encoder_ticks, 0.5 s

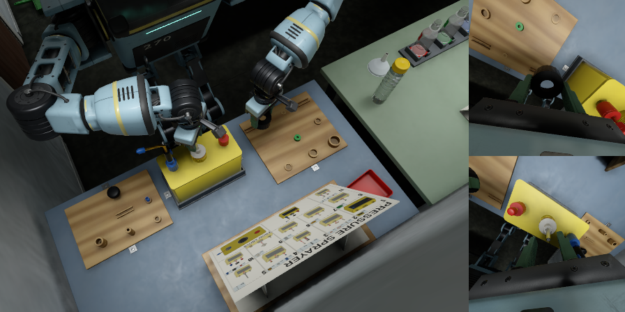R joints 137 29 -100 104 108 -86 28, 471 -102 284, -2 1 -100, 70 -72 -2, 40. L joints 142 29 -120 111 105 -67 90, 460 125 198, 0 0 -100, 29 -96 0, 57. Torso joints 395. Base. Camera 895 -215 1141, -35 20 -92, 49 87 0
3609,2381,916,3230,3272,1069,2371,40,3666,2377,682,3306,3247,1287,3071,57,395,0,0,2048

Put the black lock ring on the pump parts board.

3598,2384,901,3241,3256,1090,2377,40,3501,2413,616,3294,3056,1385,3014,47,397,0,0,2048
